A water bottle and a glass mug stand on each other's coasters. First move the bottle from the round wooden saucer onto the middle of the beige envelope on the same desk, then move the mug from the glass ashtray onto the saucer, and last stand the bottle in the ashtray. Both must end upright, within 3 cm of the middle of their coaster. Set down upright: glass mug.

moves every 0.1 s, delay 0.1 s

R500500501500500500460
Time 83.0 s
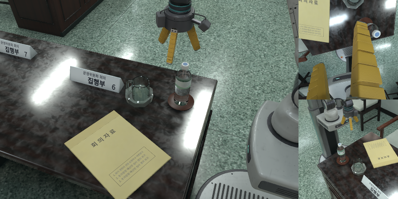C545 R526626424500600500534500594101e582546394

R502504505500500500460
R506511512500500500460
R511519521500500500460
R514526529
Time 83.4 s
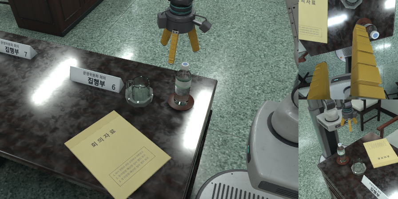C545 R528630429500600500534500594086e581546396

R517531534
R517533536
R516530533
R514526528
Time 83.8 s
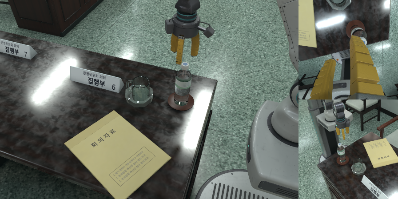C545 R535644443500600500534500594061e579551406

R511519521
R507513514
R504507508
hold
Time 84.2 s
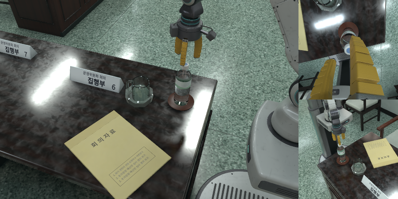C545 R539651450500600500534500594061e579554411

R500500501
hold
R500500500500500500479
R500505500
R500512500
R500518500
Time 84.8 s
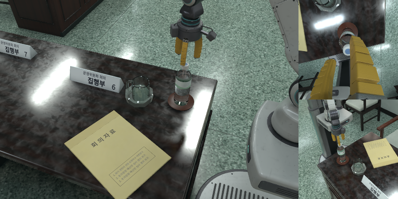C545 R539652451500600500534500594061e578555412

R501521500
R501519500
R500513501
R500507501
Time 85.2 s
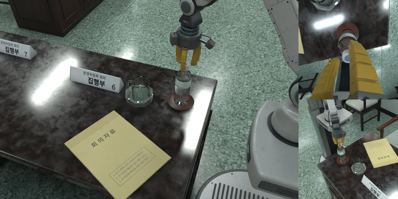C545 R539661450500600500534500594041e575558415

hold
hold
R500500500500500500475
hold
hold
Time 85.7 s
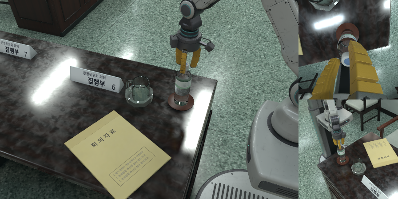C545 R539662451500600500534500594041e575558415

hold
hold
hold
hold
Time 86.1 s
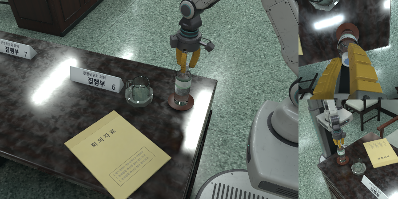C545 R539662451500600500534500594029e575558415

R500496500
R500489500
R500482501
R500479501
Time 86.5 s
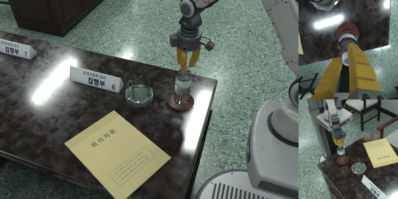C545 R539659450500600500534500594027e577556414

R500482500500500500492
hold
hold
hold
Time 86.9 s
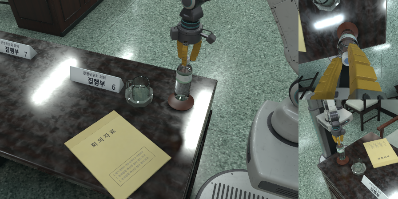C545 R539654450500600500534500594027e578555413

hold
R493498494
R485498486
R476499477
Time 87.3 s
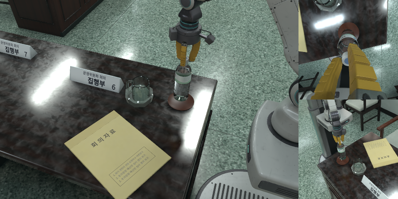C545 R536654448500600500534500594027e576555411

R470499470
R466499466
R464499465
R464499465
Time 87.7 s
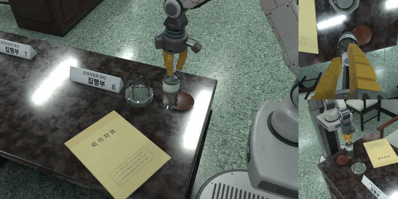C545 R521654433500600500534500594027e569557404

R464499464
R464500464
R463499465
R464499465
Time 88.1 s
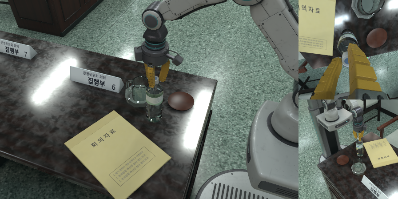C545 R505654417501600500534500594027e559561397

R464499465
R464499465
R464499466
R466499468
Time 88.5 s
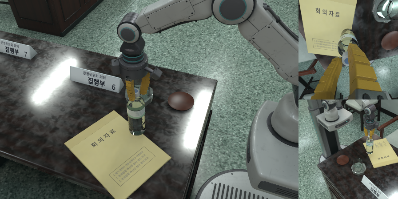C545 R489655401501600500534500594027e549570389

R469499471500500501504
R474501475
R479504479
R485508485
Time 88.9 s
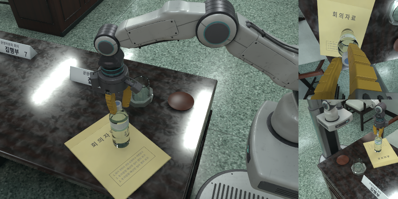C545 R477656390501600500534500594027e541581383

R491510491
R496510497
R499506500
R501502501
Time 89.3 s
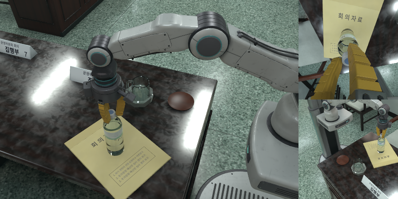C545 R474661387500600500534500594027e539585382

hold
hold
R501498501
hold
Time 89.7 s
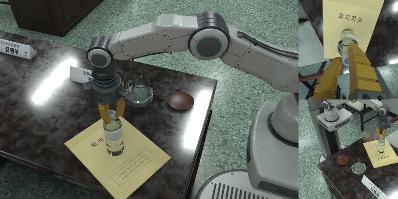C545 R474661387500600500534500594027e539585382

hold
hold
R501499501500500500512
hold
hold
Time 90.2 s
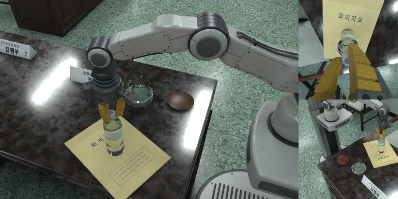C545 R474661387500600500534500594027e539586382

hold
hold
R501500500
R501497501500500500540
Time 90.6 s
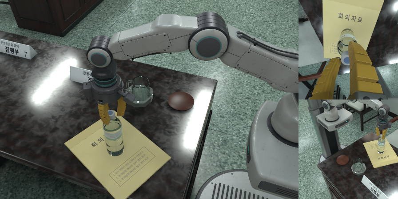C545 R474661387500600500534500594037e539585382

R502488502500500500540
R503478505500500500540
R504470511500500500540
R506470520500500500540
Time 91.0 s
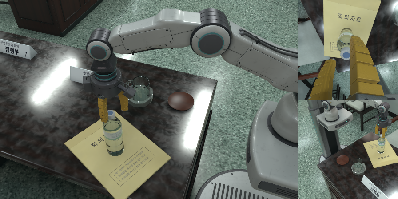C545 R475652389500600500534500594070e540582383

R510479530500501500500
R513493538500503500500
R515507545500504500500
R515515548500505500500
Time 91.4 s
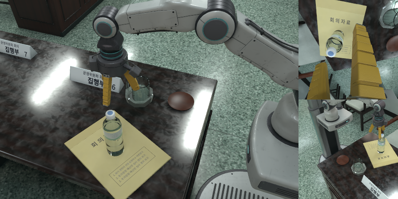C545 R480649405500600500538500593101e544578391

R515519548500507500500
R515521547500508500500
R515521547500509500500
R516521547500509500500
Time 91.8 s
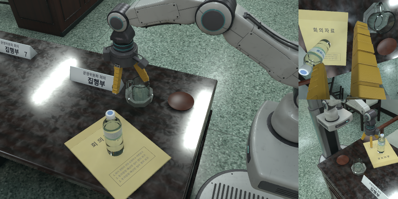C545 R486658426500600500548500587101e546580403

R516521547500509500500
R515522546500509500500
R514524544500509501500
R512526538500508501500
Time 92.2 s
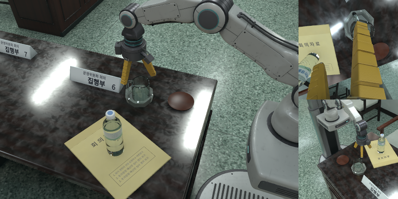C545 R492668446500600500560500580101e548588414

R509526529500507500500
R506524519500505500500
R504520510500503501500
R502513504500502501500
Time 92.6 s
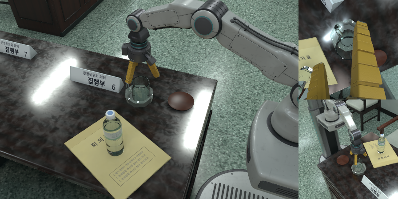C545 R495678455500600500566500575101e548596420

R501506501
hold
R500499500500500500500
R500499500
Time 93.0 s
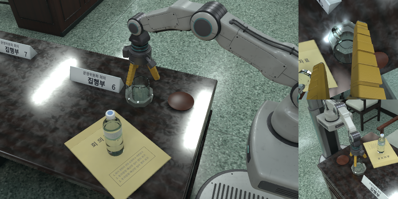C545 R495680455500600500567500574101e548597421

hold
R501503500500500500490
R501511500
R500518500
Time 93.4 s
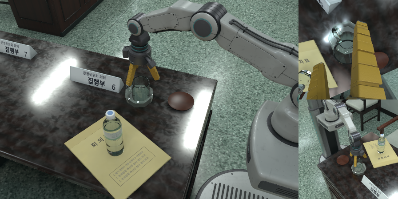C545 R495682455500600500567500574101e547598421

R500522499
R500522499
R501517500
R500510500
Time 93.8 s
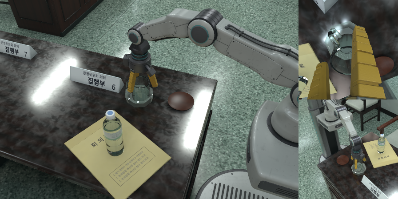C545 R495691455500600500567500574091e546604422

R500504500
hold
hold
R501499500500500500469
hold
